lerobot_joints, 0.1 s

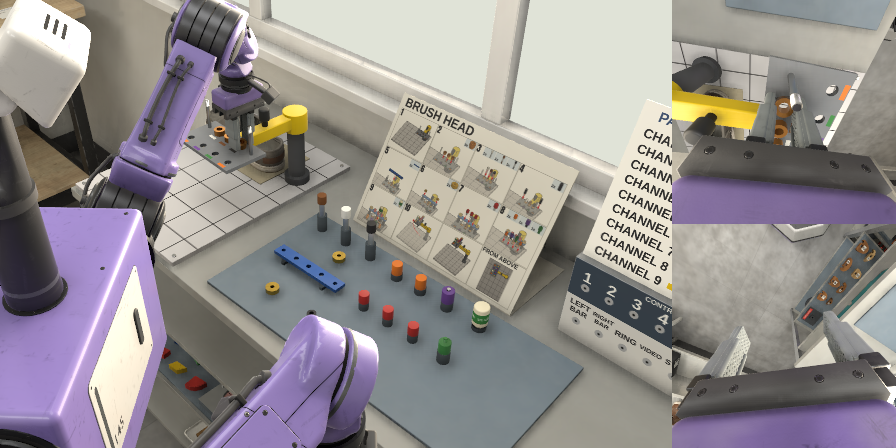R joints 150 52 57 121 -17 -109 93, 377 -191 334, 0 0 -100, 0 100 0, 94. L joints 152 31 -80 90 45 -69 58, 161 714 207, -1 -1 -100, -71 -70 2, 23. Torso joints 748. Base. Camera 397 -591 1001, -2 79 -61, 100 3 0
{"right_j1.pos": 150.3, "right_j2.pos": 52.1, "right_j3.pos": 57.1, "right_j4.pos": 120.8, "right_j5.pos": -17.2, "right_j6.pos": -108.7, "right_j7.pos": 92.7, "right_grip.pos": 100, "left_j1.pos": 151.9, "left_j2.pos": 31.0, "left_j3.pos": -80.3, "left_j4.pos": 89.7, "left_j5.pos": 45.2, "left_j6.pos": -69.5, "left_j7.pos": 58.2, "left_grip.pos": 24, "t1.pos": 747.6, "forward.pos": 0.0, "left.pos": 0.0, "turn_left.pos": 0.0}

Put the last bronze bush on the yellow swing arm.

{"right_j1.pos": 149.9, "right_j2.pos": 51.2, "right_j3.pos": 57.3, "right_j4.pos": 120.1, "right_j5.pos": -17.1, "right_j6.pos": -108.4, "right_j7.pos": 92.6, "right_grip.pos": 100, "left_j1.pos": 151.9, "left_j2.pos": 31.4, "left_j3.pos": -79.7, "left_j4.pos": 89.7, "left_j5.pos": 45.5, "left_j6.pos": -68.2, "left_j7.pos": 57.6, "left_grip.pos": 0, "t1.pos": 747.3, "forward.pos": 0.1, "left.pos": 0.0, "turn_left.pos": 0.0}
